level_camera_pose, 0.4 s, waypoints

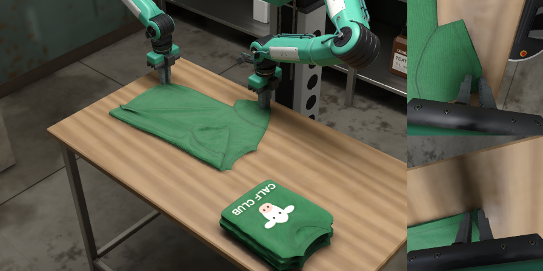R -191 1163 1840, -1 100 0, 73 1 69, 13. L 145 1163 1669, 0 100 0, 73 0 69, 14. Base. Camera 1177, -3 61 79, 100 5 0
R452791710499600500573501569013 L536791667500600500573500569014 B500500500

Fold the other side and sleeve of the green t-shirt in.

R452791710499600500573501569016 L536791667500600500573499569017
